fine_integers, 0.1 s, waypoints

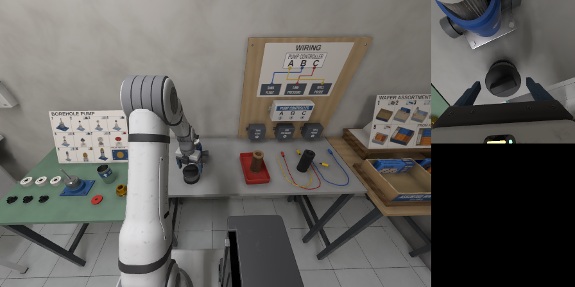R 39 -509 78, 0 1 -100, -95 30 0, 101. Base. Head -91 41. Camera -78 66 749, -2 -75 -66, -100 2 0
3935,-50864,7775,-18517,25353,80,10109,0,0,0,-15914,7196

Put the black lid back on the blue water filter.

3931,-50841,6410,-18520,25420,-64,10123,-10,-14,-13,-15911,7196
